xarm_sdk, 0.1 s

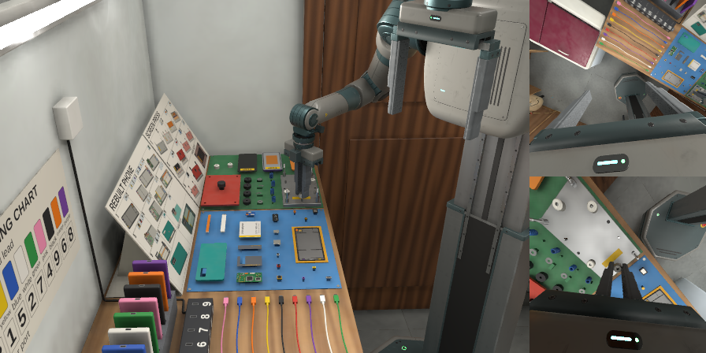R 186 -483 46, 0 0 -100, -4 100 0, 18. L 500 153 562, 0 0 -100, 0 -100 0, 128. Base. Camera 1152 577 843, -54 -70 -46, -79 62 -2
right.set_servo_cartesian([185.8, -483.5, 45.7, -179.8, 0.2, -177.9])
right.set_gripper_position(123)
left.set_servo_cartesian([499.5, 152.6, 562.1, -180.0, 0.1, 0.1])
left.set_gripper_position(850)
base.move(0.0, 0.0, 0.0)

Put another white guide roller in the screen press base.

right.set_servo_cartesian([186.1, -483.3, 42.8, -179.8, 0.2, -177.9])
right.set_gripper_position(3)
left.set_servo_cartesian([499.7, 152.5, 562.1, -180.0, 0.1, 0.1])
base.move(0.0, -0.1, 0.0)
